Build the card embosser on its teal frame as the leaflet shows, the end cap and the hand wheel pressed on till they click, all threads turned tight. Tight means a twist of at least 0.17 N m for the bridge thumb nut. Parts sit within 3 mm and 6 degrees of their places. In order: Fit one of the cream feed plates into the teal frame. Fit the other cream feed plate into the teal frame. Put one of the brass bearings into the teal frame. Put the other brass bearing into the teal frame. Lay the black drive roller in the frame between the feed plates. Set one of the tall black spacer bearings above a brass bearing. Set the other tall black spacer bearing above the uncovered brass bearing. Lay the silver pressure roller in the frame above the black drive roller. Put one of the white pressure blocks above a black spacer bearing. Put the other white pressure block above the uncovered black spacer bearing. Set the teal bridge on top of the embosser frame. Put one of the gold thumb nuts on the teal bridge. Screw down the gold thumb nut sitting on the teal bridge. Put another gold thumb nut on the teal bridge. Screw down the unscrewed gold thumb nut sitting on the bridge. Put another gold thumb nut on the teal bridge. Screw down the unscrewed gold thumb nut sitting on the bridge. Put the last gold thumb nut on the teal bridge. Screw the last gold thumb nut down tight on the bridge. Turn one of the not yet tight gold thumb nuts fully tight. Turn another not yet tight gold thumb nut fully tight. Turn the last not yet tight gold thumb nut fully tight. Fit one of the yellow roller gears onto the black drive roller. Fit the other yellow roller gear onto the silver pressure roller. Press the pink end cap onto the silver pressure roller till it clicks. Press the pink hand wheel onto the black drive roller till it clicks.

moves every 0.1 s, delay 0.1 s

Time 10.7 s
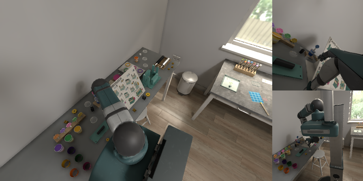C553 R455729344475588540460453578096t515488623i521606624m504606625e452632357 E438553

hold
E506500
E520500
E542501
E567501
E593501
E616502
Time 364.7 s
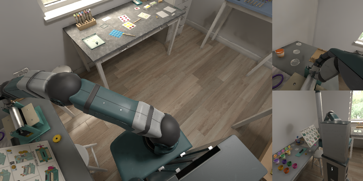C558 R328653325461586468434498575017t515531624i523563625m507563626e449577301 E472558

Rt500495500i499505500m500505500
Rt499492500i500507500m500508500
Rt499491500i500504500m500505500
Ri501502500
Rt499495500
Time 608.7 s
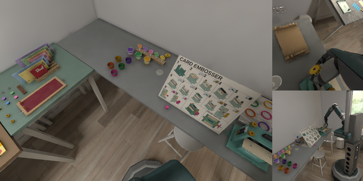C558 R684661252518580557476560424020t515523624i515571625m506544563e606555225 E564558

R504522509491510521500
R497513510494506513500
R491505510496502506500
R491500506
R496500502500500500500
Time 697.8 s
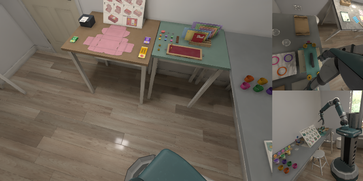C558 R657625153557579525430562464096t515488623i521603625m504606625e578534202 E548558

R501500554496477496500
R498500554496476495500
R494499554496475495500
R492499554496475495500
R489500553495474495500
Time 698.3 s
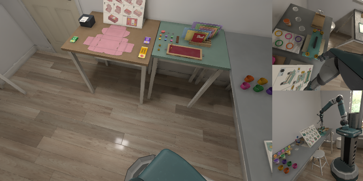C558 R656625182548577542459562434096t515488623i521603625m504606625e567529214 E548558

R487500553495474495500
R487500554495473495500
R489500555495471494500
R494501555494470493500
R498502555494469493500
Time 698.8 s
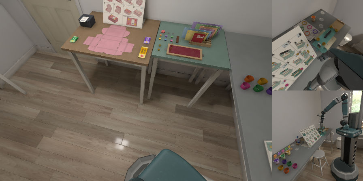C558 R649625213530578556508556418096t515488623i521603625m504606625e550527222 E548558

R501503555494469493500
R504503556494469493500
R503504557494469492500
R500504557494470491500
R496503558494470491500
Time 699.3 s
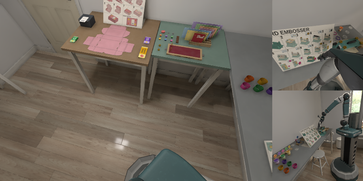C558 R648627237510582557555544429096t515488623i521603625m504606625e549527222 E548558

R493503558494470491500
R491503559494469490500
R487503558495470489500
R482503558495470489500
R479503557495470489500
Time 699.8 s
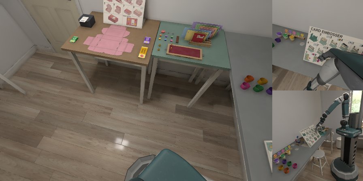C558 R644629265495587548591524467096t515488623i521603625m504606625e551527222 E548558

R476504555496471489500
R474505552496472489500
R475510537497479491500
R478515521499487494500
R487511509500494498500
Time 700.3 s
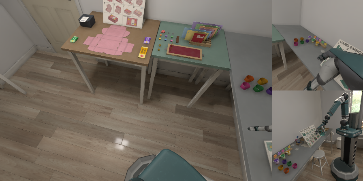C558 R632632289491593536599504514096t515488623i521603625m504606625e553527223 E548558

hold
hold
hold
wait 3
R501500501
hold
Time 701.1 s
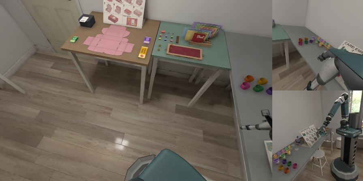C558 R629635292491593535598502519096t515488623i521603625m504606625e554527224 E548558

hold
hold
B500500499
B500500497
B499500492
B498500485
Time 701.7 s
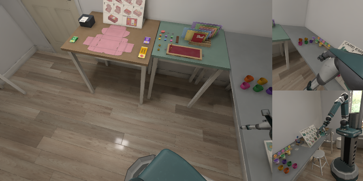C558 R629635292491593535598502519096t515488623i521603625m504606625e554527225 E548558

B496500479
B495500474
B495500468
R500500499 B495500462
B493500457
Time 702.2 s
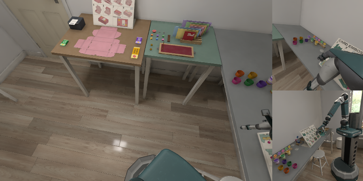C558 R629635292491593535598502519096t515488623i521603625m504606625e555527225 E548558

B492500452
R500499499 B492500447
B491500443
B490501438
B489501434
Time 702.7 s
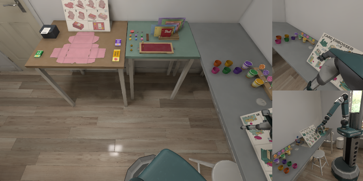C558 R629635292491593535598502519096t515488623i521603625m504606625e554527224 E548558

R500500499 B489501430
B488501427
B488501423
B488501421
B487501418
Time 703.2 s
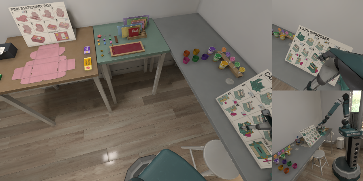C558 R629635292491593535598502519096t515488623i521603625m504606625e554527225 E548558

B487501417
B487501415
B486501413
B486501413
B486501412
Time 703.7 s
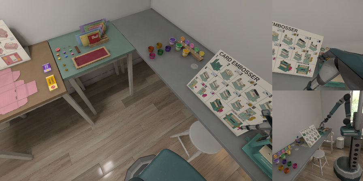C558 R629635292491593535598502519096t515488623i521603625m504606625e554527224 E548558

B486501412
B486501412
B486501413
B487501414
B487501416
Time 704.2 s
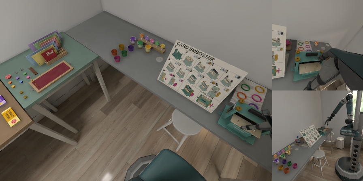C558 R629635292491593535598502519096t515488623i521603625m504606625e554527225 E548558

B487501418
B487501421
B488501423
B488501427
B489501430
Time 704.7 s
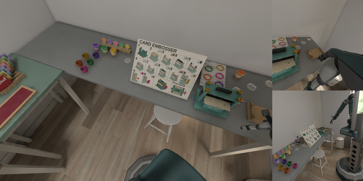C558 R629635292491593535598502519096t515488623i521603625m504606625e554527225 E548558

B489501434
B490501438
B491501442
B492501448
B493501452
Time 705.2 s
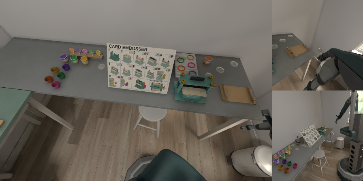C558 R629635292491593535598502519096t515488623i521603625m504606625e554527225 E548558

R500500500 B493501458
B494501462
B495501468
B496501474
B497501480
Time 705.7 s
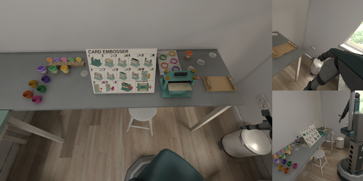C558 R629635292491593535598502519096t515488623i521603625m504606625e554527224 E548558

R500500500 B498501486
R499500501 B499501491
R500500501
hold
hold
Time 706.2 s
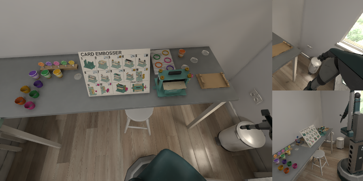C558 R629635292491593535598502519096t515488623i521603625m504606625e554527225 E548558

B500500500
B504500502
B514500505
B526500509
B538500511
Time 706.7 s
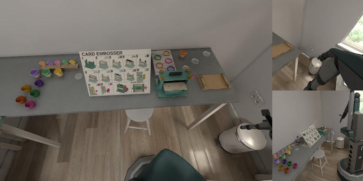C558 R629634292491593536598502519096t515488623i521603625m504606625e554527224 E548558

B549500515
B557501519
B562501522
B565501523
B566501524
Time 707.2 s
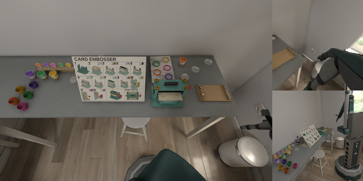C558 R629635292491593535598502519096t515488623i521603625m504606625e552527222 E548558

R500500501 B563501525
B558501523
B552501521
B542500517
R500500499 B531500512
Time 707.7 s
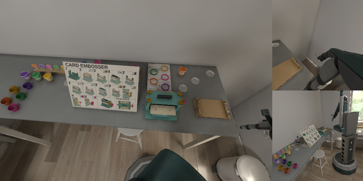C558 R629635292491593535598502519096t515488623i521603625m504606625e553527223 E548558

B518500508
hold
hold
hold
hold
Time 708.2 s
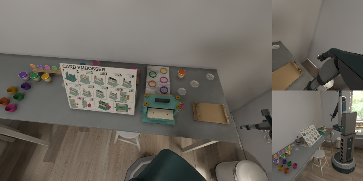C558 R629635292491593535598502519096t515488623i521603625m504606625e555527225 E548558

hold
hold
hold
hold
R499500513500497500500
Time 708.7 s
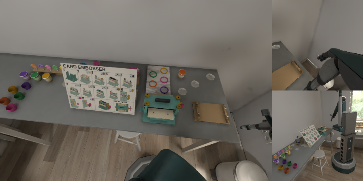C558 R629635292491593535598502519096t515488623i521603625m504606625e555527225 E548558

R496500527500494500500
R492501541500491500500
R489501550500489500500
R485501553500488500500
R481501554501488500500
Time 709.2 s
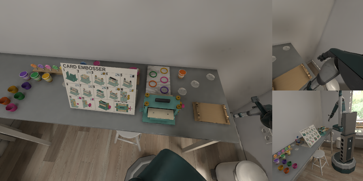C558 R625635313485593533593503535096t515488623i521603625m504606625e562529234 E548558

R478501552501489500500
R475501552501489500500
R473500551501489500500
R470500549500489500500
R467501547500489500500
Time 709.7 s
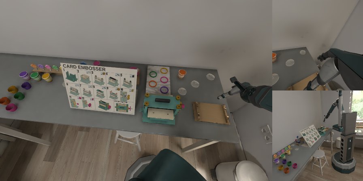C558 R612636339479593529584503554096t515488623i521603625m504606625e566532246 E548558

R465501546501490500500
R464500545501490500500
R462500543501490500500
R460500541501490500500
R458501539500490500500
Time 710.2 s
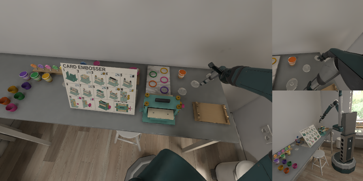C558 R596636359474593525574502567096t515488623i521603625m504606625e565536256 E548558

R457501537500491500500
R456500535501491500500
R455500533501491500500
R454500531501491500500
R452501530500491501500
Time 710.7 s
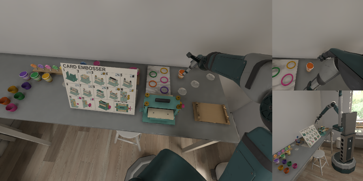C558 R574637378470593521561502579096t515488623i521603625m504606625e561541268 E548558

R451501528500491501500
R450501526500491500500
R449500524501491500500
R448500522501492500500
R448500520501492501500
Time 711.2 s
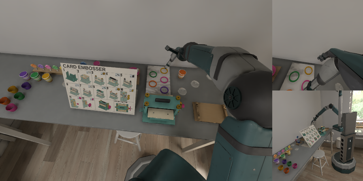C558 R548637392467593515547502588096t515488623i521603625m504606625e553548277 E548558

R447500518500492500500
R447500516500492500500
R449500514501492500500
R453500511501493500500
R465500507501495500500
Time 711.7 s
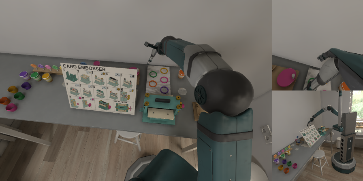C558 R521637400465593510533502594096t515488623i521603625m504606625e544555285 E548558

R478501504500497501500
R490500502
hold
R499499499
hold
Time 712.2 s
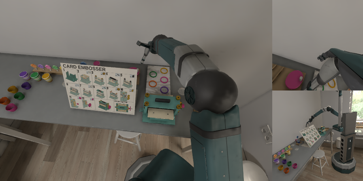C558 R513637402464593509530502595096t515488623i521603625m504606625e540559287 E548558

hold
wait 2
R492509503500499500500
R483519506500497500500
R476527508500496500500
R474530508500496500500
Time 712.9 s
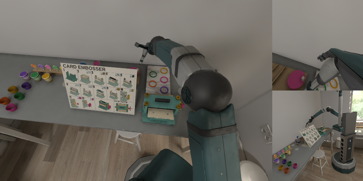C558 R509641403464593508528502596096t515488623i521603625m504606625e538561289 E548558

R475531507500497500500
R478531506501497500500
R483531504501498500500
R487531502
R493530501500499500500
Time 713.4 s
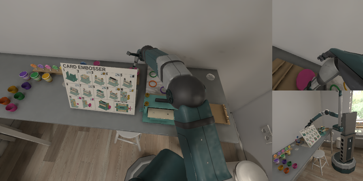C558 R498657407464593506522502597096t515488623i521603625m504606625e533574296 E548558

R496527501
R498524500
R499521500
R500513500
hold
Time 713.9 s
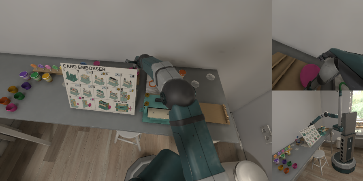C558 R495672407464593506521502598096t515488623i521603625m504606625e531583299 E548558

hold
hold
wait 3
R501509500
R501518500
R500521499
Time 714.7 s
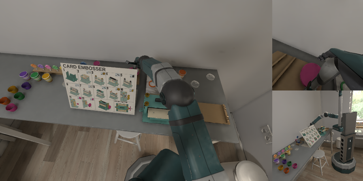C558 R495675407464593506521502598096t515488623i521603625m504606625e531586300 E548558

R500518499
R500511499
R501504500
hold
hold
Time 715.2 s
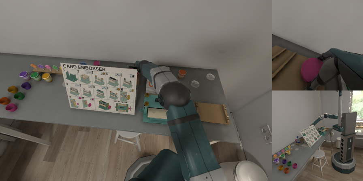C558 R495682407464593506521502598096t515488623i521603625m504606625e531589301 E548558

Rt500507502i500496501m500494500
Rt500513501i500489500m500488500
Rt500512501m500488500
Rt500503501i500503499m500501500
Rt501519505i500493503m500500501
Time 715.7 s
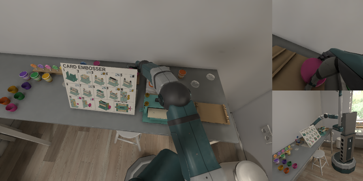C558 R496682407464593506521502598086t515495623i521596625m504595625e531589301 E548558

Rt502536503i499479504m500493501
Rt502545499i499470503m500487500
Ri499469502
Rt502544496i499467502m500489499
hold
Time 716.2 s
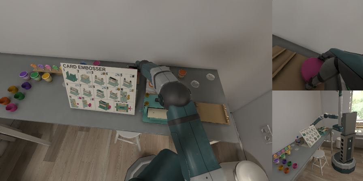C558 R495681407464593506521502598081t515500626i521599626m504594626e530588301 E548558

hold
hold
R500493500
R501484500
R504474500
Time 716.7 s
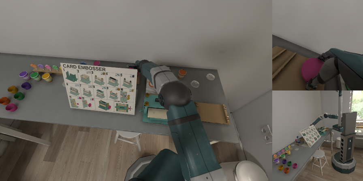C558 R495679407464593506521502598080t514500626i521599626m504594626e531587300 E548558

R507467499
R509464499500501500500
R510465499
R508471499500500499500
R506480499
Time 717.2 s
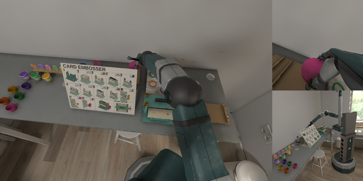C558 R500662407465593506522502597080t514500626i521599626m504594626e533575297 E548558

R503489499
hold
hold
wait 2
R503487499500501500500
R508475496
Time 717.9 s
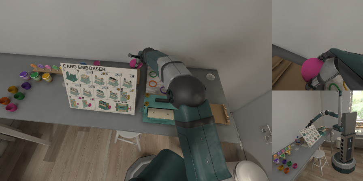C558 R501659406465593506522502597080t514500626i521599626m504594626e534573295 E548558

R517475491501503501500
R525483487500504501500
R530490485500505501500
R532494483500505501500
R532496481500505500500
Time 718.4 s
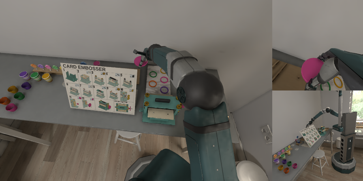C558 R510649402464593509528501596080t514500626i521599626m504594626e538563290 E548558

R531496481500505500500
R531497481500505501500
R531497480499506501500t504543496i498468501
R531496479499505501500
R529496478500505500500
